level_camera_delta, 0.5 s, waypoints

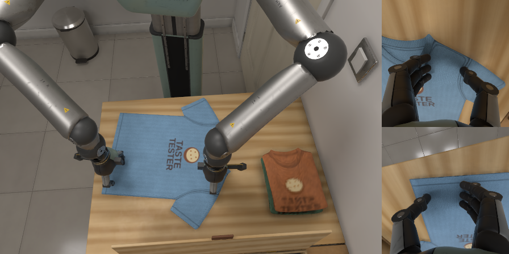R -290 895 295, -1 100 0, 7 0 100, 58, tips 0 -39 145, 23 37 146, 0 37 146, -23 37 146. L 59 896 271, 1 100 1, -8 1 -100, 58, tips 0 39 145, 23 -37 147, 0 -37 147, -23 -37 147. Base. Camera 925, -2 88 47, 100 2 0

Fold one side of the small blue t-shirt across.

R500510499500500500499t500500500i500500500m500500500r500500500 L500510500500500500499t500500500i500500499m500500499r500500499 B500500500
